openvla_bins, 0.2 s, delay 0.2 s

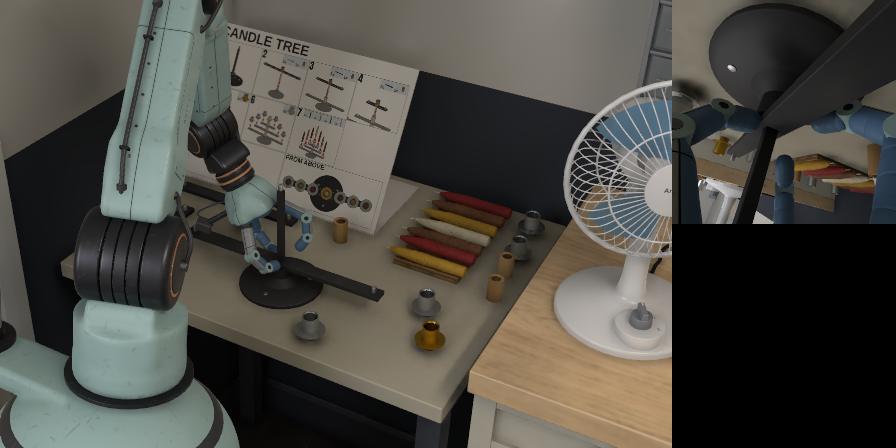R -83 57 1718, 48 83 29, 46 -52 73, 46, tips 0 -30 134, 27 16 132, -26 16 132. Base. Camera 1039, 2 -83 -55

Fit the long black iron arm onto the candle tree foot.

121 115 123 128 128 128 101 128 127 128 128 128 128 128 128 128 128 128 128
